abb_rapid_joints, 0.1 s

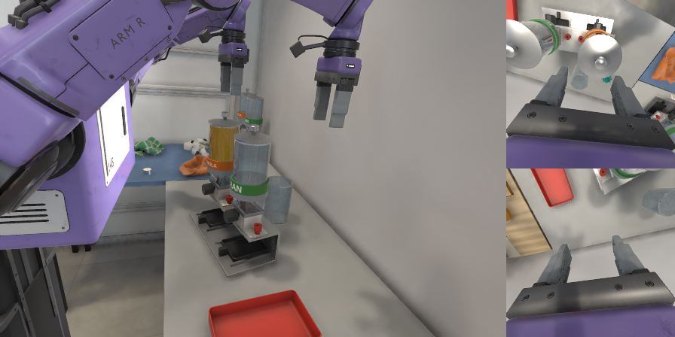R joints 140 -12 33 53 20 -105 67, 553 10 442, 0 0 -100, 0 100 0, 67. L joints 158 66 54 115 -7 -133 108, 380 291 463, 0 0 -100, -24 97 0, 70. Torso joints 778. Base. Camera 253 -525 538, 24 90 -36, 97 -23 8
T_ROB_R: MoveAbsJ [139.6,-11.8,33.5,53.4,19.8,-104.8,66.8], vmax, fine, tool0;
T_ROB_R: g_MoveTo 66.6;
T_ROB_L: MoveAbsJ [158.4,65.7,53.7,114.9,-6.8,-132.8,107.9], vmax, fine, tool0;
T_ROB_L: g_MoveTo 69.6;
Set_torso [778.4];
Set_base [0.0,0.0,0.0];

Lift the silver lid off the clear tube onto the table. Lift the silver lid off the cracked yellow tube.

T_ROB_R: MoveAbsJ [141.6,-12.7,34.6,56.3,19.9,-103.1,67.3], vmax, fine, tool0;
T_ROB_R: g_MoveTo 46.4;
T_ROB_L: MoveAbsJ [156.8,69.5,54.5,117.3,-8.8,-133.8,109.4], vmax, fine, tool0;
T_ROB_L: g_MoveTo 47.9;
